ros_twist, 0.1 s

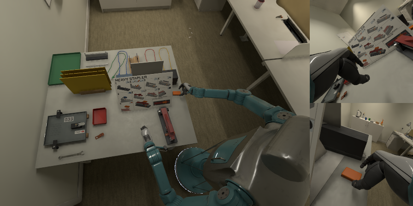R 617 -212 893, 29 31 -91, 72 -69 0, 32, tips 15 15 124, 15 79 125, 6 44 74. L 547 253 993, 39 -14 -91, -85 31 -42, 19, tips 15 -23 124, 16 -71 125, 6 -43 74. Base. Camera 362 402 1966, 27 -32 -91, -69 -72 5

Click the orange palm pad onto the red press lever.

right_twist: {linear: {x: 0.046, y: 0.038, z: -0.079}, angular: {x: 0.00, y: 0.00, z: 0.00}}
right_gripper: {position: 0.031}
right_thumb: {thumb_x: 0.000, thumb_y: 0.021, thumb_z: 0.000}
right_index: {index_x: 0.000, index_y: -0.016, index_z: 0.000}
right_middle: {middle_x: 0.000, middle_y: 0.000, middle_z: 0.000}
left_twist: {linear: {x: 0.000, y: 0.000, z: 0.000}, angular: {x: 0.00, y: 0.00, z: 0.00}}
left_gripper: {position: 0.019}
left_thumb: {thumb_x: 0.000, thumb_y: 0.000, thumb_z: 0.000}
left_index: {index_x: 0.000, index_y: 0.000, index_z: 0.000}
left_middle: {middle_x: 0.000, middle_y: 0.000, middle_z: 0.000}
cmd_vel: {linear: {x: 0.000, y: 0.000}, angular: {z: 0.00}}
